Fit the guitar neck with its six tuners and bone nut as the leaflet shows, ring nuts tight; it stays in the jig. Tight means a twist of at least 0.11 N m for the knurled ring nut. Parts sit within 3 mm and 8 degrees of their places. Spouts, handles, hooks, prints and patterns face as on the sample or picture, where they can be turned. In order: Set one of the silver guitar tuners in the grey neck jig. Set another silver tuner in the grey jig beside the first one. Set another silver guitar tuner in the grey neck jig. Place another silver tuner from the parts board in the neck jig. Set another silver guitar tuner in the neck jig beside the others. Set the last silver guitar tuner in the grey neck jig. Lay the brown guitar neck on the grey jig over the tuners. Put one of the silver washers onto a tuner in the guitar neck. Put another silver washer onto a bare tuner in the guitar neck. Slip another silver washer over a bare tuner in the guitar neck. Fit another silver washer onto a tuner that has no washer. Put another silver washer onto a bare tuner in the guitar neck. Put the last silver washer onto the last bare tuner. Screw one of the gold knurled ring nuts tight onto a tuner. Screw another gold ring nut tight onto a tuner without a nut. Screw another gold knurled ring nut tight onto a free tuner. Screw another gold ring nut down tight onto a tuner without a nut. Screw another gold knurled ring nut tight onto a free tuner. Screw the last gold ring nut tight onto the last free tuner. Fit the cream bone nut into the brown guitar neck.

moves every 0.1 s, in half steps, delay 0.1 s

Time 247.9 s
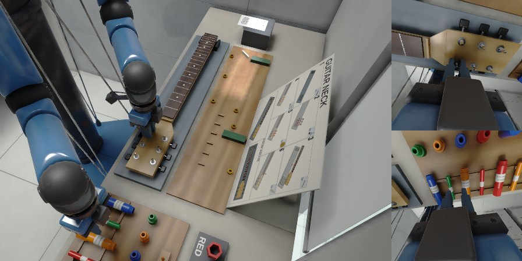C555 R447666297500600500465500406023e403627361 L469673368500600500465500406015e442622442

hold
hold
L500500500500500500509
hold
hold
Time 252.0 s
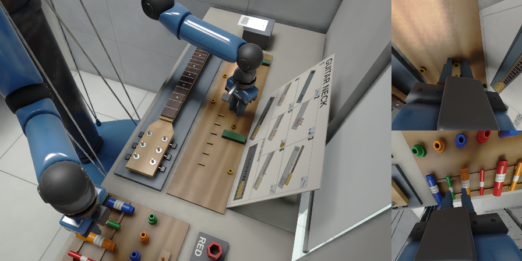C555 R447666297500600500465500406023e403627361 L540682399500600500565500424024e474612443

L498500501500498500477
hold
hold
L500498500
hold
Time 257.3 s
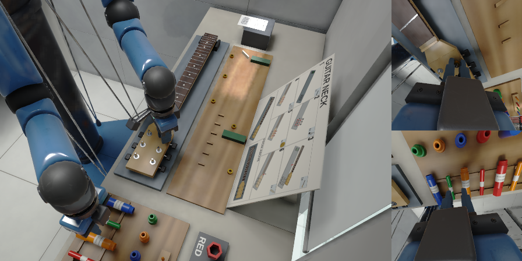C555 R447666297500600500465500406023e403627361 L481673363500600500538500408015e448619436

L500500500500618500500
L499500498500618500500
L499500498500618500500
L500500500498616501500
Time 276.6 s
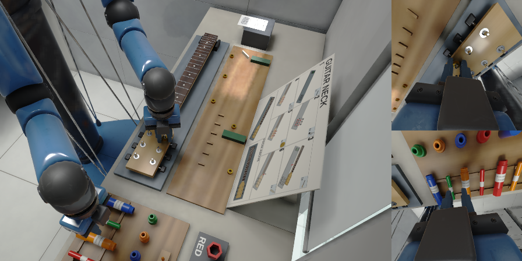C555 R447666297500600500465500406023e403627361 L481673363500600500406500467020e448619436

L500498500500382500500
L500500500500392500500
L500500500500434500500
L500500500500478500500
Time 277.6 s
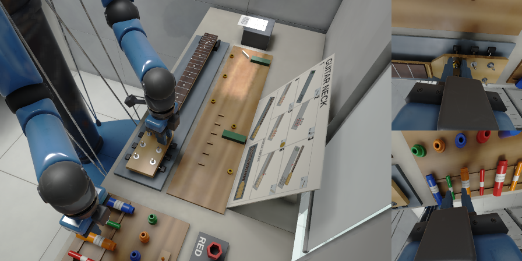C555 R447666297500600500465500406023e403627361 L481673363500600500454500411018e448619436

hold
hold
L500500500500508500500
L500500500500544500500
L498502501500580500500
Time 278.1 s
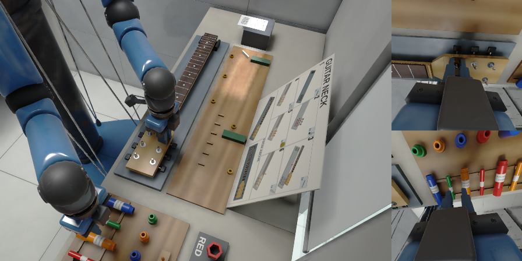C555 R447666297500600500465500406023e403627361 L481673363500600500452500412014e448619436

L498502501500596500500
L500500500500600500500
L500502500500602500500
L500502500500602500500
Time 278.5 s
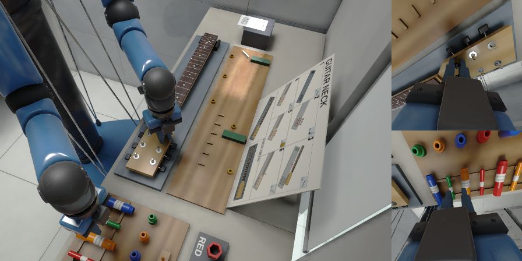C555 R447666297500600500465500406023e403627361 L481673363500600500407500462014e448619436

L500502500500600500500
L500500500500600500500
L500500500500602500500
L500500500500602500500
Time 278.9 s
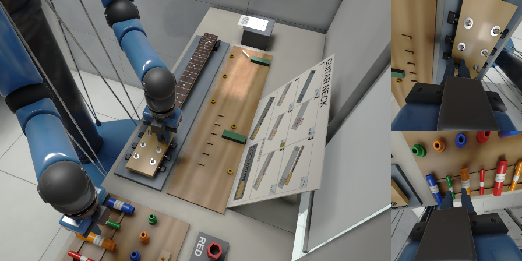C555 R447666297500600500465500406023e403627361 L481673363500600500411499546014e448619436

L500500500499602498500
L500500500499596498500
L500500500500560500500
hold
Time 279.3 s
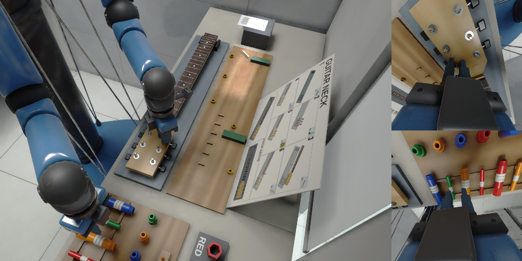C555 R447666297500600500465500406023e403627361 L481673363500600500458500591015e448619436

L500500500500504500500
hold
hold
L500500500500546500500
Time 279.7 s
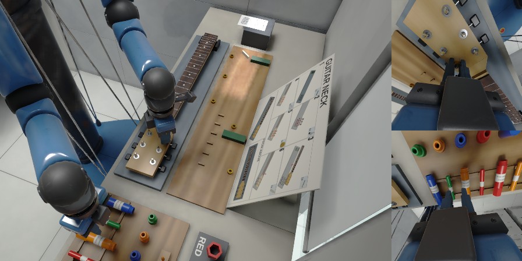C555 R447666297500600500465500406023e403627361 L481673363500600500467500594015e448619436

L500500500500586500500
L500500500500562500500
hold
L500500500500504500500
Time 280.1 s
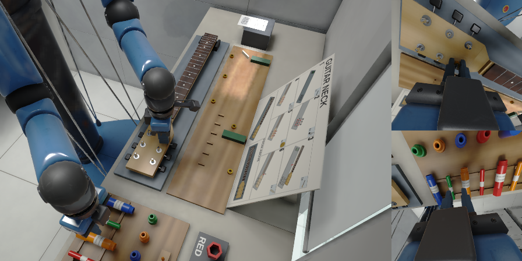C555 R447666297500600500465500406023e403627361 L481673363500600500506500600014e448619436

hold
L500500500500502500510
L500500500500502500509
hold
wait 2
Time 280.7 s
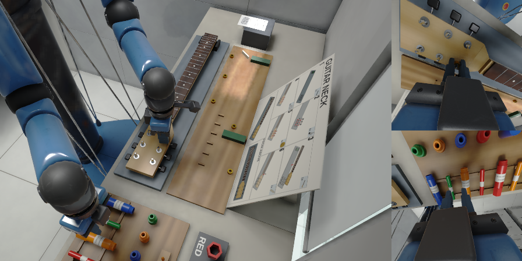C555 R447666297500600500465500406023e403627361 L481673363500600500508500600018e448619436

hold
hold
L500500500
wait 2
L500484500
L502468504500496500500
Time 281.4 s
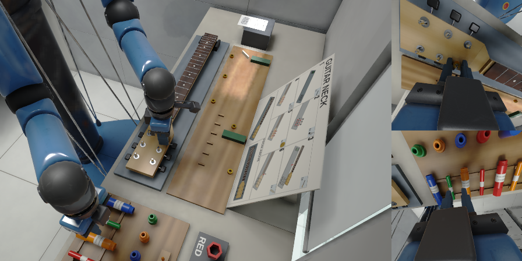C555 R447666297500600500465500406023e403627361 L481673363500600500508500600023e448619436

L510466517500484500500
L523472535500470500500
L539484559500446500500
L554496581500426500500
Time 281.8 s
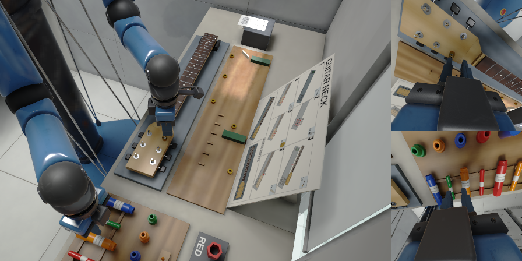C555 R447666297500600500465500406023e403627361 L485666368500600500490500600023e448620438

L561502591500418500500
L562500592500416500500
L563500594500416500500
L562500592502416499500
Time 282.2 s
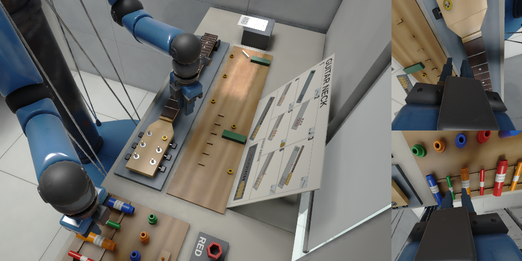C555 R447666297500600500465500406023e403627361 L498666389500600499433500574023e449623449

L562500592502414499500
L562500592502414499500
L563500594500416500500
L563500594500416500500
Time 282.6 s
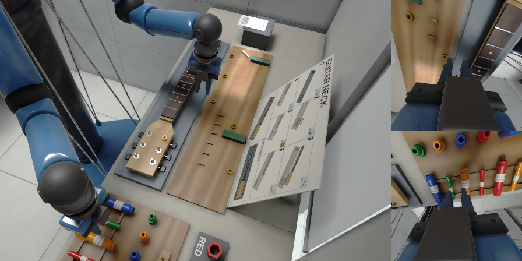C555 R447666297500600500465500406023e403627361 L512666409500600500402500518023e450625457

L563500594502414499500
L562500592503416501500
L558500585500420500500
L551504575502430499500
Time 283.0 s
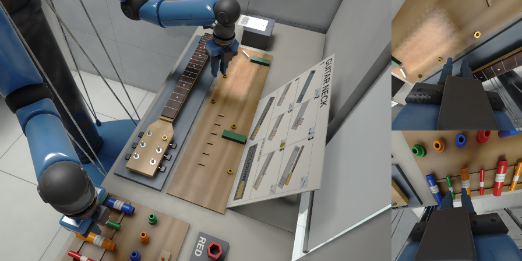C555 R447666297500600500465500406023e403627361 L526666430499600500411499454023e454625462

L537522553502452499500
L521538530502474499500
L508542512502488499500
L501534502
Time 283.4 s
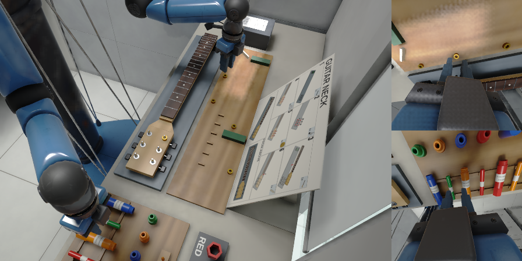C555 R447666297500600500465500406023e403627361 L533672441499600500430500428023e457624464

L499520498
hold
hold
hold
hold
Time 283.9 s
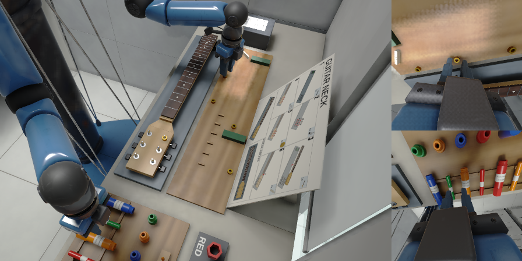C555 R447666297500600500465500406023e403627361 L533676440500600500431500428023e457624464

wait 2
L498514501
L498526501
L500528500
L500522500
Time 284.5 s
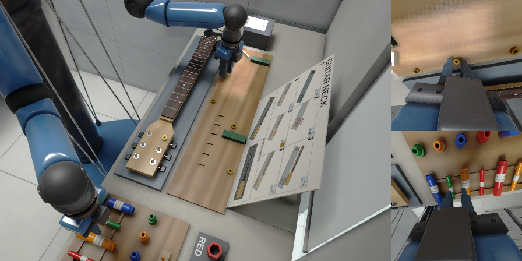C555 R447666297500600500465500406023e403627361 L533679440500600501431500428023e457624464

L500512500
hold
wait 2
L500498500500500500477
hold
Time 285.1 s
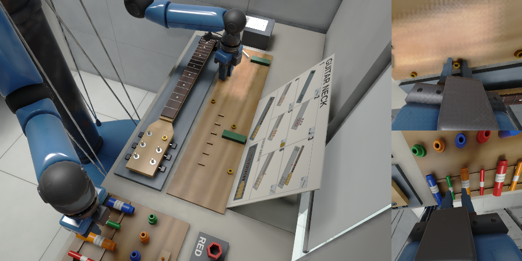C555 R447666297500600500465500406023e403627361 L533682440500600500431500428023e457624464

L500500500
hold
hold
hold
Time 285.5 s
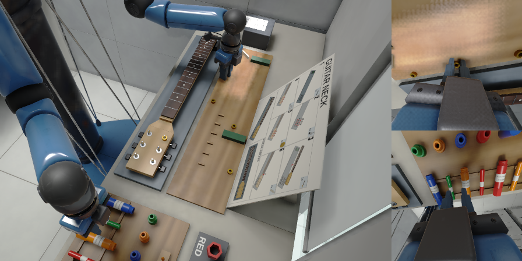C555 R447666297500600500465500406023e403627361 L533682440500600500431500428015e457624464

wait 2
L500480500
L499458498
L495440494498494501500
L487430486498484501500
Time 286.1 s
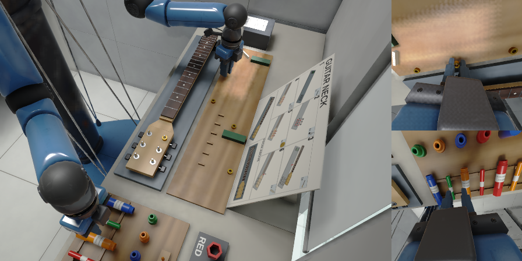C555 R447666297500600500465500406023e403627361 L532676440500600500431500427015e457624464

L465438464500462500500
L444458438500440500500
L429478421500424500500
L423492413498416501500
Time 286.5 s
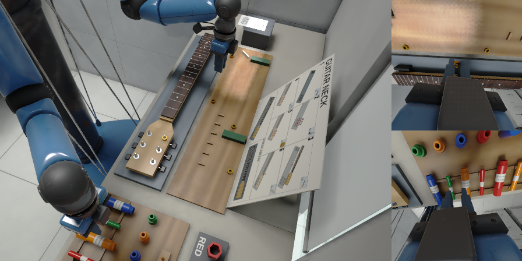C555 R447666297500600500465500406023e403627361 L524664430501600500460500408015e454625463

L420498412499414503500
L423500413499414503500
L423502413498414501500
L423502413498414501500
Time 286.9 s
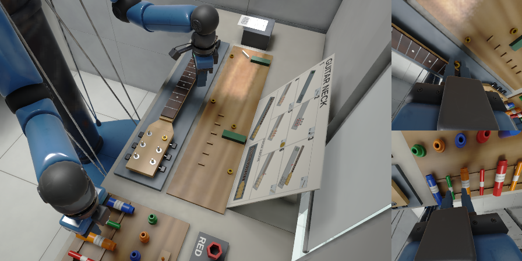C555 R447666297500600500465500406023e403627361 L506664411500600500525500403015e447626460

L423500413498414501500
L423500413498414501500
L423500413498414501500
L423500413500416500500
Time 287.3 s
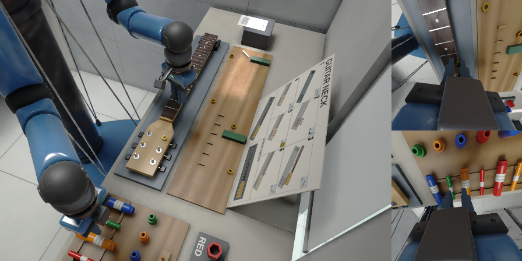C555 R447666297500600500465500406023e403627361 L489664392500600500579500438015e444626455

L425500412500416500500
L426502415498418501500
L439500432498434501500
L461500455498456501500
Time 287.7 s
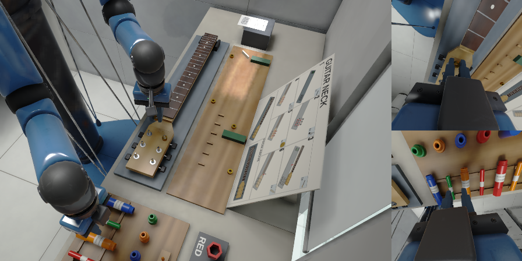C555 R447666297500600500465500406023e403627361 L473664373500600501600500496015e443623446

L479500475498476501500
L491500491500490500500
hold
hold
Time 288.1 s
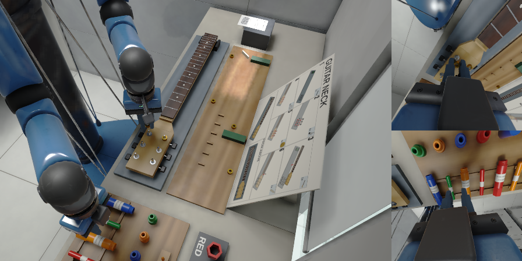C555 R447666297500600500465500406023e403627361 L469664369500600500599500512015e442622442

hold
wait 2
L501506497
L501514497
L501518497
